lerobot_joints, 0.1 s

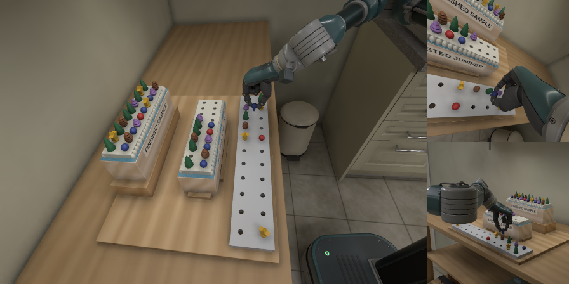R joints 103 87 -107 127 -131 74 -104, 463 -362 102, 6 -3 -100, 87 -49 6, 6, tips 15 31 124, 16 58 126, 7 44 67, -10 41 59, -22 41 54. Torso joints 667. Camera 549 146 518, 7 -66 -75, -100 1 -10
{"j1.pos": 103.3, "j2.pos": 87.3, "j3.pos": -106.8, "j4.pos": 127.4, "j5.pos": -131.2, "j6.pos": 74.3, "j7.pos": -103.7, "grip.pos": 6, "thumb_x.pos": 15.2, "thumb_y.pos": 30.5, "thumb_z.pos": 124.3, "index_x.pos": 15.9, "index_y.pos": 58.3, "index_z.pos": 125.5, "middle_x.pos": 6.7, "middle_y.pos": 44.5, "middle_z.pos": 66.7, "ring_x.pos": -10.3, "ring_y.pos": 41.0, "ring_z.pos": 59.1, "little_x.pos": -21.7, "little_y.pos": 41.0, "little_z.pos": 53.6, "t1.pos": 667.2}

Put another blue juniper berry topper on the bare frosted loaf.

{"j1.pos": 111.2, "j2.pos": 78.2, "j3.pos": -111.2, "j4.pos": 120.9, "j5.pos": -126.3, "j6.pos": 76.5, "j7.pos": -102.3, "grip.pos": 0, "thumb_x.pos": 16.0, "thumb_y.pos": 36.3, "thumb_z.pos": 122.8, "index_x.pos": 16.7, "index_y.pos": 53.0, "index_z.pos": 123.9, "middle_x.pos": 6.6, "middle_y.pos": 44.5, "middle_z.pos": 66.7, "ring_x.pos": -10.5, "ring_y.pos": 41.2, "ring_z.pos": 59.0, "little_x.pos": -20.8, "little_y.pos": 40.2, "little_z.pos": 54.2, "t1.pos": 667.3}
